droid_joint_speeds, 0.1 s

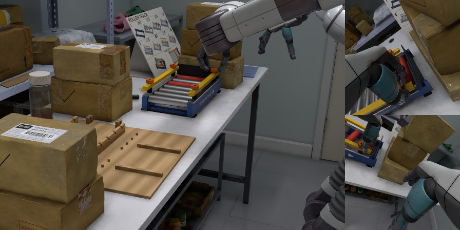R joints -19 22 52 138 44 -81 5, 303 -564 166, 0 0 -100, 94 -34 0, 119, tips 21 -14 152, 30 130 154, 6 130 155. L joints 79 -16 -92 80 25 -93 91, 537 -424 113, 0 1 -100, -100 6 0, 33, tips 21 -31 153, 33 -84 155, 9 -85 155. Torso joints 514. Base. Camera 146 1513 617, 26 -90 -34, -96 -29 3

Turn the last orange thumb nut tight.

[-0.01, -0.01, 0.00, -0.03, 0.01, 0.02, -0.03, 0.00, 0.000, 0.000, 0.000, 0.000, 0.000, 0.000, 0.000, 0.000, 0.000, -0.02, 0.40, -0.01, 0.53, -0.02, -0.12, 0.06, 0.73, 0.000, 0.000, 0.000, 0.000, 0.000, 0.000, 0.000, 0.000, 0.000, 0.005, 0.000, 0.000, 0.00]
